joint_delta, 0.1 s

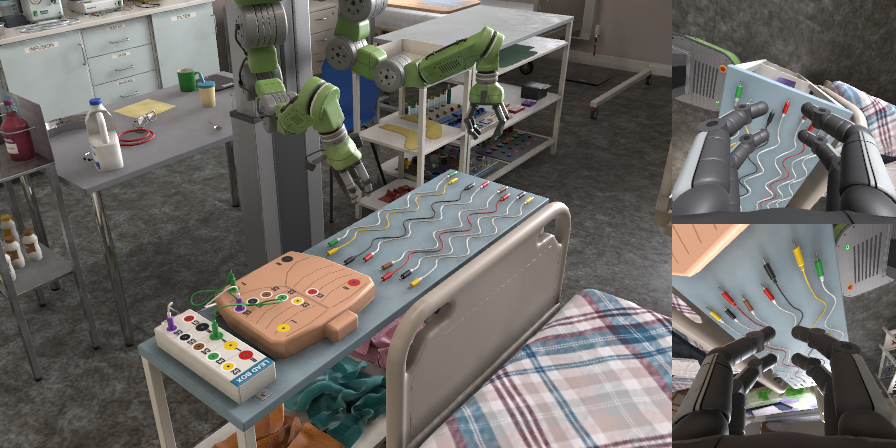R joints 24 -18 83 54 132 160 -60, 482 -284 170, 14 31 -94, -91 42 0, 17, tips 18 -17 147, 18 16 147, -18 16 147, -18 -17 147. L joints 10 -22 83 57 66 -154 -104, 479 269 148, 6 0 -100, 93 36 6, 36, tips 18 26 147, 18 -26 147, -18 -25 147, -18 25 147. Torso joints 723. Base. Camera 1432 -1327 855, -62 63 -48, 73 69 -3

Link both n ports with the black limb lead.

R500500500500500500500501t500500500i500500500m500500500r500500500 L365508475468273545479503t500501500i500498500m500498500r500501500 B500500500
